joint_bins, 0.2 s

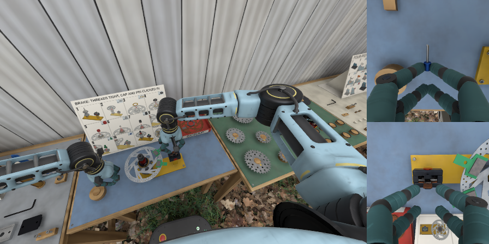R joints 85 23 -99 99 -96 80 161, 431 -30 892, 0 0 -100, -11 99 0, 22, tips 19 -19 131, 19 19 131, -19 19 131, -19 -19 131. L joints 93 63 -124 120 -106 62 -22, 372 251 814, 0 0 -100, 11 -99 0, 5, tips 19 10 131, 19 -11 132, -19 -5 130, -19 5 130. Torso joints 705. Base. Camera 130 -15 1402, 64 -14 -76, -21 -98 0

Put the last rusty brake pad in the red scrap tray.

126 127 127 127 126 126 128 50 128 128 128 128 128 128 128 128 128 128 128 128 128 128 128 128 128 128 128 0 128 128 128 128 128 128 128 128 128 128 128 128 128 128 128 128
